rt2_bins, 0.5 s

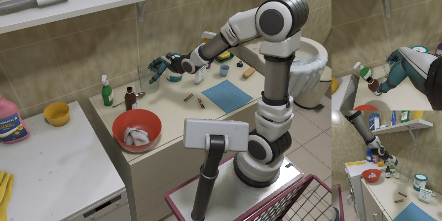R 802 58 225, 33 63 -71, 88 -47 -1, 85, tips 15 -3 124, 21 97 125, 4 97 125, -13 98 122. Camera -14 513 934, 59 -39 -71, -53 -85 2

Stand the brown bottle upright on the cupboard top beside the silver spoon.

1 128 128 128 128 128 128 28 128 128 128 128 128 128 128 128 128 128 128 128
